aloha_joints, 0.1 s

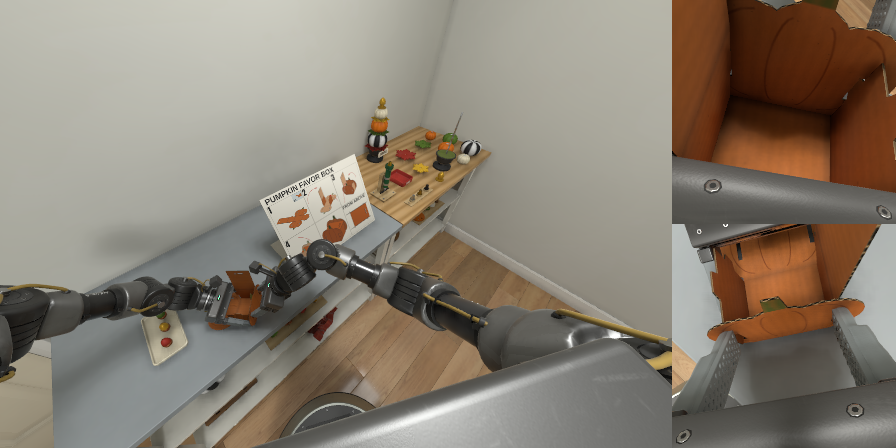R joints 40 3 -57 83 -57 -36 -132, 472 140 68, 14 64 -75, 98 -21 0, 70. L joints 68 35 -126 72 -3 45 -137, 478 172 15, -18 -83 -52, -98 21 0, 84. Torso joints 801. Base. Camera 128 -19 717, 67 -16 -72, -23 -97 0
[1.193, 0.619, -2.206, 1.265, -0.050, 0.785, -2.389, 0.76, 0.695, 0.045, -1.001, 1.449, -0.999, -0.632, -2.305, 0.64, 0.801, 0.000, 0.000, 0.000]

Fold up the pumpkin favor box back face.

[1.195, 0.617, -2.208, 1.263, -0.052, 0.783, -2.390, 0.76, 0.702, 0.031, -1.005, 1.432, -0.993, -0.631, -2.309, 0.64, 0.801, 0.000, 0.000, 0.000]
